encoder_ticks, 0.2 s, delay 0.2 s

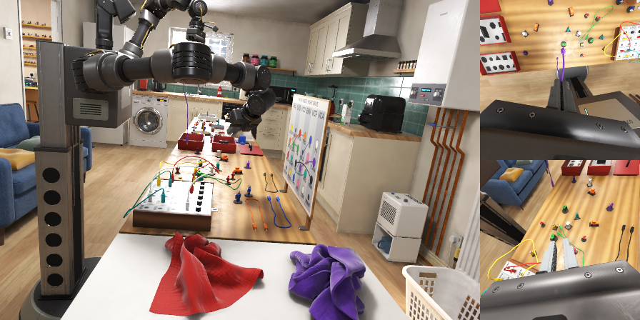R joints 102 38 -106 78 -58 59 32, 550 -192 1032, -31 72 -62, 92 40 0, 14. L joints 161 19 -120 101 -74 63 -39, 404 168 1298, 2 -5 -100, -41 -91 4, 2. Torso joints 704. Base. Camera 364 -1400 1215, 18 96 -23, 98 -16 10
3212,2484,841,2941,1383,2724,2414,14,3876,2265,682,3201,1211,2769,1600,2,704,0,0,2048

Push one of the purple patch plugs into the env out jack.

3212,2484,841,2941,1383,2724,2414,14,3877,2264,682,3201,1211,2770,1600,0,704,0,0,2048
